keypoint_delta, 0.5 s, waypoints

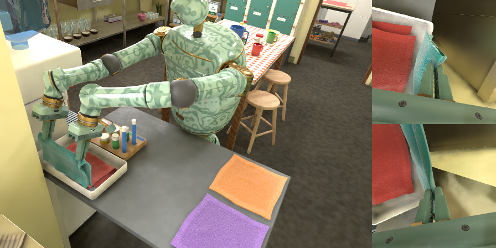R -436 662 773, -19 92 -33, -48 -38 -79, 5. L -287 660 680, -19 92 -34, -46 -39 -80, 4. Base. Camera 816, 6 58 81, 99 -11 0

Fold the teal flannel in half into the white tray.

R512535521508505512504504504 L513535521506507513503502506 B500500500
